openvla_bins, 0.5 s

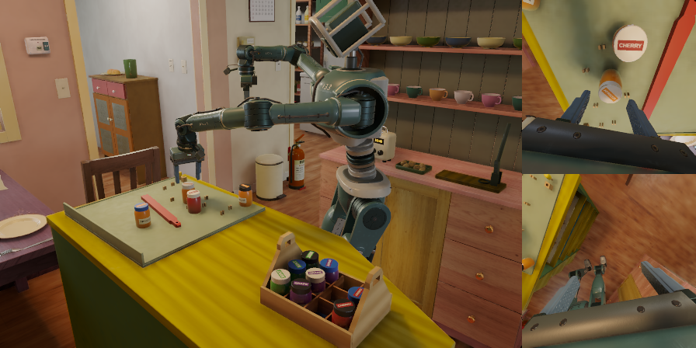R -60 -307 1777, 1 94 34, -2 -34 94, 110. L -264 14 1485, -7 86 51, -89 17 -41, 65. Base. Camera 624, -1 -94 -34

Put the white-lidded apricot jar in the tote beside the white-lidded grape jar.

128 128 128 128 128 128 255 128 138 131 130 127 130 152 128 128 128
